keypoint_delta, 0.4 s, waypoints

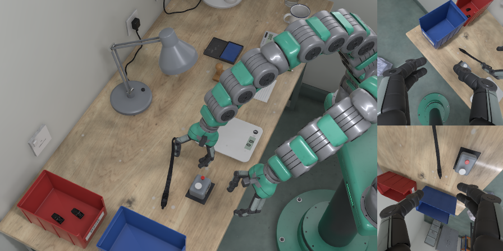R -9 1292 774, -38 91 -19, 92 34 -19, 65, tips 0 -41 145, 12 41 146, -12 41 147. L 121 1207 585, -56 82 -9, -33 -13 94, 52, tips 0 35 145, 12 -34 147, -12 -34 147. Camera 1502, -1 82 57, 100 1 0

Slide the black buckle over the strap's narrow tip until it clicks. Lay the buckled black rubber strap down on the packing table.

done
